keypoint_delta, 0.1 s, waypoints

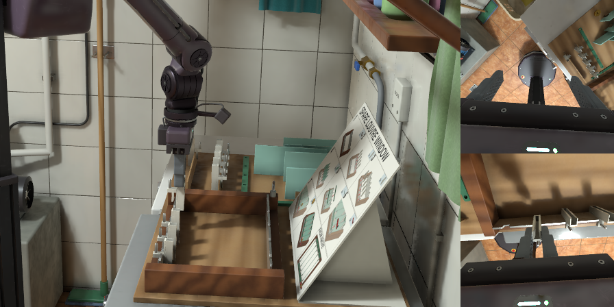R -84 539 1429, 0 100 0, -3 0 -100, 13. L -143 190 2021, 0 100 0, 68 0 -74, 110. Base. Camera 669, 1 32 95, 100 -4 0

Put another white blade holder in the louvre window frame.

R499515501499500486500500513 L500500500 B500500500
